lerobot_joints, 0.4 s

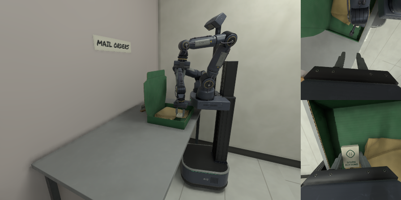R joints -43 86 31 75 -56 56 22, 275 266 62, 0 0 -100, 97 -25 0, 48. L joints 4 -16 -15 106 -21 78 -107, 285 401 402, 9 0 -100, -100 -1 -9, 35. Torso joints 584. Base. Camera 282 1443 520, 21 -94 -27, -98 -21 -2
{"right_j1.pos": -43.4, "right_j2.pos": 85.6, "right_j3.pos": 30.9, "right_j4.pos": 74.6, "right_j5.pos": -55.7, "right_j6.pos": 56.4, "right_j7.pos": 21.7, "right_grip.pos": 44, "left_j1.pos": 4.3, "left_j2.pos": -15.8, "left_j3.pos": -15.0, "left_j4.pos": 105.9, "left_j5.pos": -21.5, "left_j6.pos": 78.2, "left_j7.pos": -107.3, "left_grip.pos": 32, "t1.pos": 583.8, "forward.pos": 0.0, "left.pos": 0.0, "turn_left.pos": 0.0}

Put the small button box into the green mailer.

{"right_j1.pos": -43.5, "right_j2.pos": 89.3, "right_j3.pos": 29.2, "right_j4.pos": 72.9, "right_j5.pos": -56.8, "right_j6.pos": 53.8, "right_j7.pos": 21.1, "right_grip.pos": 35, "left_j1.pos": 4.3, "left_j2.pos": -15.8, "left_j3.pos": -15.0, "left_j4.pos": 105.9, "left_j5.pos": -21.5, "left_j6.pos": 78.2, "left_j7.pos": -107.3, "left_grip.pos": 32, "t1.pos": 583.9, "forward.pos": 0.0, "left.pos": 0.0, "turn_left.pos": 0.0}
